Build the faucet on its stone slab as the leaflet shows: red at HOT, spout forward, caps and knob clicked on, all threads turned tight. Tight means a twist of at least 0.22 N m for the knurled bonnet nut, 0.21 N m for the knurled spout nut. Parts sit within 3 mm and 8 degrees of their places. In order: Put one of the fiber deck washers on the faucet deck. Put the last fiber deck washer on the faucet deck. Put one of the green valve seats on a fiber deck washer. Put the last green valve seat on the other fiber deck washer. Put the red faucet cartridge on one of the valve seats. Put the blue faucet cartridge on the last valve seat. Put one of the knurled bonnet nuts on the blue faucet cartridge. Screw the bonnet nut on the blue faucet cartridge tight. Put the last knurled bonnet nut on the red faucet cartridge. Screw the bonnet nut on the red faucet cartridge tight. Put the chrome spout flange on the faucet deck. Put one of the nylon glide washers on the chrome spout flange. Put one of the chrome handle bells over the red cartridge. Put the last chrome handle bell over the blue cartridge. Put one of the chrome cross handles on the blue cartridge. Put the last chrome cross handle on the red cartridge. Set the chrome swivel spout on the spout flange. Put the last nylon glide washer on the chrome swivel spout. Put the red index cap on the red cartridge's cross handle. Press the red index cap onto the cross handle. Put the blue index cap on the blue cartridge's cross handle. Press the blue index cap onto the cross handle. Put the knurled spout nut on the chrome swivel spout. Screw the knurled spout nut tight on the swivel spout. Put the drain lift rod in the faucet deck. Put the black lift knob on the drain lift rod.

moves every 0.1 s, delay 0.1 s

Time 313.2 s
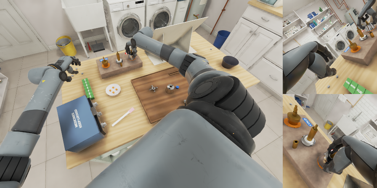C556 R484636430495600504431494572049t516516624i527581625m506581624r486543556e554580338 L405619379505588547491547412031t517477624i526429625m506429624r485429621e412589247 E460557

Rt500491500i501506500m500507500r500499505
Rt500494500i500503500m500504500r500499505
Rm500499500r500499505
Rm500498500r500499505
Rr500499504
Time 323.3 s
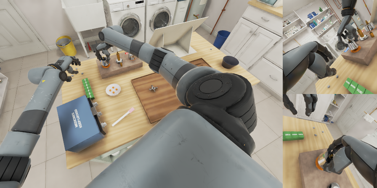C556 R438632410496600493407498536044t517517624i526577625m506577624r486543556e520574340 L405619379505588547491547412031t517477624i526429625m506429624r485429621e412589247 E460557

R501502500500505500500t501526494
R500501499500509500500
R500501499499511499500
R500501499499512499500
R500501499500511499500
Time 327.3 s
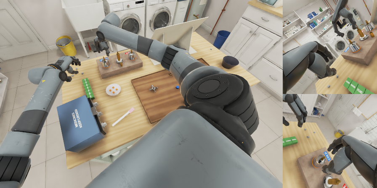C556 R443615407499600499419500559049t517513624i526579625m506579624r487541566e537575342 L405619379505588547491547412031t517477624i526429625m506429624r485429621e412589247 E460557

R539515478499519499500t500504500i500495500m500495500
R538516478499519499500t500504500
R537516478499519500500i500496500m500496500
R537516479499519500500t500501500i500499500m500499500
R538515479499519499500t500511498i500494499m500494499r500500499
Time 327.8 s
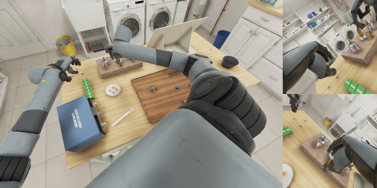C556 R465622394499600500448499585039t517519624i526574625m506574624r487541566e563582334 L405619379505588547491547412031t517477624i526429625m506429624r485429621e412589247 E460557

R538516479499519499500t500501500i500499500m500499500r500500501
R538516479500520499500t500506499i500497500m500497499r500499500
R538516479500520499500t500497501i500502501m500502501r500500501
R538515479499519499500e524503482
R538516479499519499500e523501482
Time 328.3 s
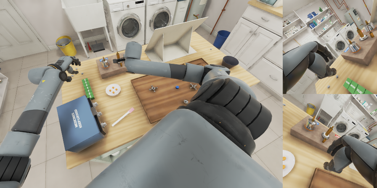C556 R486630383499600500482500598033t517523623i526572625m506572624r487540567e577585324 L405619379505588547491547412031t517477624i526429625m506429624r485429621e412589247 E460557

R538516479499519500500m500501500
R539516479499519500500
R539516479500520499500
R538516479500520499500
R537516479499519499500e517502479
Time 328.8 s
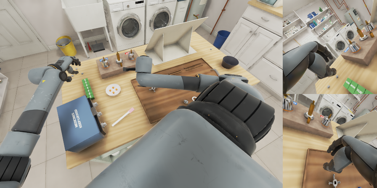C556 R506638372499600500517500598036t517521624i526573625m506573625r487541567e588587312 L405619379505588547491547412031t517477624i526429625m506429624r485429621e412589247 E460557

R536515480499518499500e516500480
R532513483500516499500
R524510486500512499500
R513505492500507499500
R504502498
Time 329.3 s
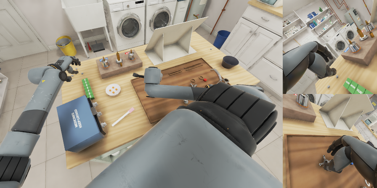C556 R522644363500600500544500590036t517521624i526573625m506573625r487541567e594587303 L405619379505588547491547412031t517477624i526429625m506429624r485429621e412589247 E460557

hold
hold
hold
hold
hold
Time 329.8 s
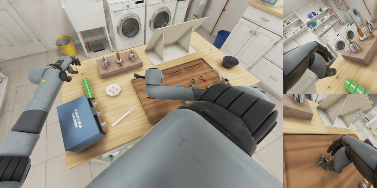C556 R522644362500600500545500589036t517521624i526573625m506573625r487541567e594587303 L405619379505588547491547412031t517477624i526429625m506429624r485429621e412589247 E460557

R499501499
hold
R500500500
hold
hold
R501507500500501500500
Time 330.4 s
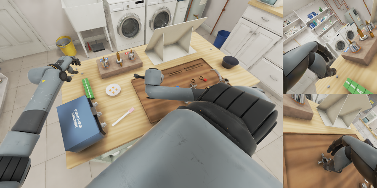C556 R522644362500600500545500589036t517521624i526573625m506573625r487541567e594587303 L405619379505588547491547412031t517477624i526429625m506429624r485429621e412589247 E460557

R502513500
R501515501500501500500
R501514500
R500509500
hold
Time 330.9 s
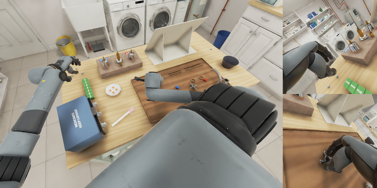C556 R523651362500600500546500589036t517521624i526573625m506573625r487541567e593589302 L405619379505588547491547412031t517477624i526429625m506429624r485429621e412589247 E460557

hold
Rt500504500i500496500m500497500
Rt500509500i499490500m500491500
Rt500513500i499487500m500488500
Rt500509500i499493500m500489500
Rt501510497i500496498m500497498r500500499
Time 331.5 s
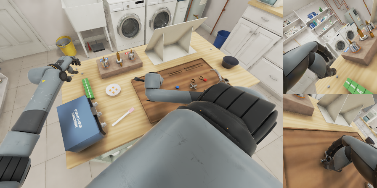C556 R523651363500600500546500589026t517524625i525566626m506567626r487541567e593589302 L405619379505588547491547412031t517477624i526429625m506429624r485429621e412589247 E460557

Rt502521493i499493496m500493495r500500497
Rt503529489i499488495m500490494
Rt503527490i499488496r500500497
Rt503525491m500488495r500500497
Rt502517495i499491498m500491497r500500497
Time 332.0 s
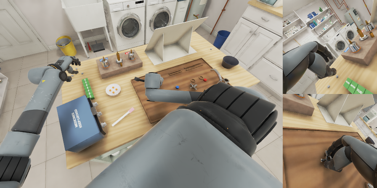C556 R523651362500600500546500589024t517527623i525566624m506568625r487541564e593589302 L405619379505588547491547412031t517477624i526429625m506429624r485429621e412589247 E460557

Ri499492498r500500497
R500498500r500500497
R500490500e503494502
R498482501500499500500r500501497e503492505
R488478506500493500500
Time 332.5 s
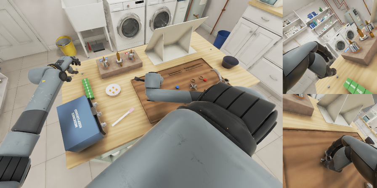C556 R523648363500600500546500589024t517527623i525566625m506568625r487541559e593588303 L405619379505588547491547412031t517477624i526429625m506429624r485429621e412589247 E460557

R477477512500487500500t501518495i499491498
R470481516499483500500t501521494i499490497m500489496r500501499
R467486518500481500500t502524492i499488496m500488495
R466488518500481500500t502525492r500501499
R466488518500481501500e486495521
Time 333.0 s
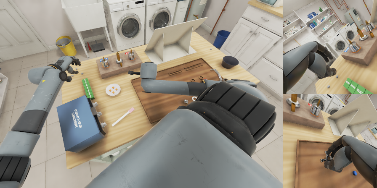C556 R509639370501600500520500598024t516526623i525565624m506568624r486542557e588586313 L405619379505588547491547412031t517477624i526429625m506429624r485429621e412589247 E460557

R467488518500481501500e486493521
R467488518500481500500
R466488518500481501500
R466488518500481501500
R467488517500481501500
